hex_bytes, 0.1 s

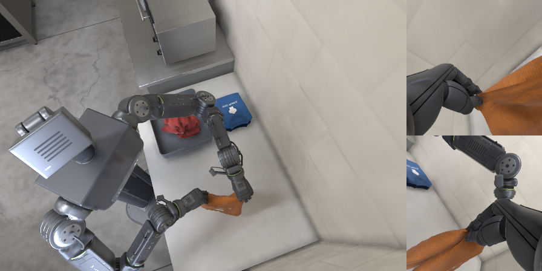R -50 924 135, 43 89 12, 70 -41 59, 0, tips 12 32 105, 18 43 106, 3 44 107, -11 39 103, -24 40 92. L 105 926 125, 17 97 -18, -34 23 91, 0, tips 13 -33 103, 19 -44 106, 3 -38 105, -10 -38 102, -23 -40 92. Base. Camera 1208, -5 92 40, 100 5 0

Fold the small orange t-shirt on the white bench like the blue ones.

800800800800800800FFF8008008008008008008008008008008008008008008008078067F580E7F17FFFFA800800800800800800800800800800800800800800800800800800
